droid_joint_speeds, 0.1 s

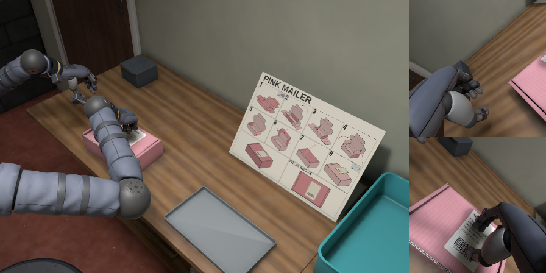R joints 62 33 -72 111 40 -75 60, 530 -38 880, -2 9 -100, 96 27 0, 36, tips 15 21 124, 23 72 125, 6 72 125, -9 40 66, -22 39 60. L joints 37 35 -35 123 24 -91 42, 542 166 936, 17 -1 -99, -98 7 -17, 25, tips 15 -27 124, 21 -67 125, 4 -67 125, -13 -67 122, -27 -69 110. Torso joints 656. Base. Camera 41 -922 1750, 52 53 -67, 71 -71 0

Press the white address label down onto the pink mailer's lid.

[-0.07, 0.02, -0.04, 0.05, -0.12, 0.01, 0.05, 0.63, 0.000, 0.000, 0.000, 0.000, 0.000, 0.000, 0.000, 0.000, 0.000, 0.000, 0.000, 0.000, 0.000, 0.000, 0.000, 0.00, 0.00, 0.00, -0.01, 0.00, 0.00, 0.00, 0.74, 0.000, 0.000, 0.000, 0.000, 0.000, 0.000, 0.000, 0.000, 0.000, 0.000, 0.000, 0.000, 0.000, 0.000, 0.000, 0.000, 0.000, 0.000, 0.00]
